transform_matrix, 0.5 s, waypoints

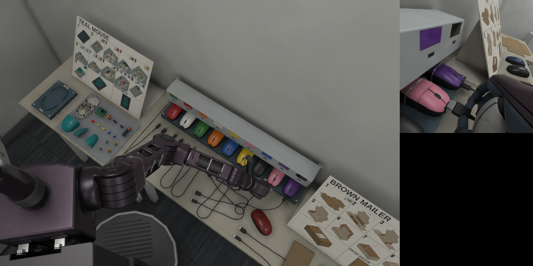R 133 -636 84, 30 -28 -91, -68 -73 0, 3, tips 15 28 90, 15 50 91, 6 37 54, -8 34 49, -16 30 49. Base. Camera -182 -317 1293, 43 -8 -90, -15 -99 2
matrix: 0.666 -0.682 0.304 0.133 -0.622 -0.731 -0.279 -0.636 0.412 -0.003 -0.911 0.084; gripper: 0.003; thumb: 0.015 0.028 0.090; index: 0.015 0.050 0.091; middle: 0.006 0.037 0.054; ring: -0.008 0.034 0.049; little: -0.016 0.030 0.049
base: 0.000 0.000 0.000

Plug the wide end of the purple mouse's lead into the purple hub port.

matrix: 0.657 -0.693 0.295 0.138 -0.634 -0.721 -0.282 -0.682 0.408 -0.002 -0.913 0.137; gripper: 0.000; thumb: 0.018 0.050 0.075; index: 0.020 0.028 0.075; little: -0.015 0.030 0.050
